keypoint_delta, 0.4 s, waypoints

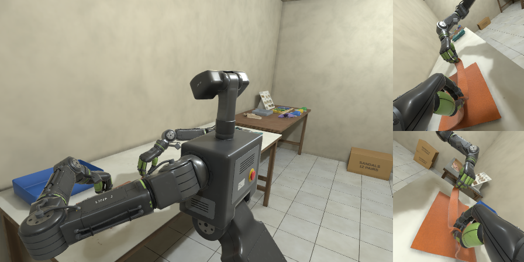R -216 530 1066, -15 98 -14, -70 -20 -68, 1, tips 15 41 123, 21 58 125, 4 56 125, -13 52 122, -28 54 109. L -341 522 856, 7 98 19, -38 21 -90, 0, tips 17 -43 123, 21 -57 125, 4 -56 125, -13 -51 122, -28 -53 110. Base. Camera 1438, 1 27 96, 100 -5 0

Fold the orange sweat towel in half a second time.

R506514495500499499507501505t501510497i500493498m500497498r500500500l500500500 L507515496498499498499500497t500491497i500508497m500503499r500500500l500500500 B500500500
